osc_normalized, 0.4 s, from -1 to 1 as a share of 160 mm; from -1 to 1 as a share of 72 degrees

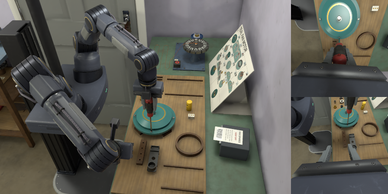R 389 -418 213, 1 71 -71, 100 -2 0, 50. L 455 -202 203, 0 0 -100, 100 -10 0, 33. Base. Camera 605 -986 958, -15 74 -66, 99 15 -6

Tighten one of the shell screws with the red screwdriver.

[0.000, 0.000, 0.000, 0.000, 0.000, 0.000, 0.08, -0.002, 0.001, -0.002, -0.001, -0.002, -0.159, 1.00, 0.000, 0.000, 0.000]
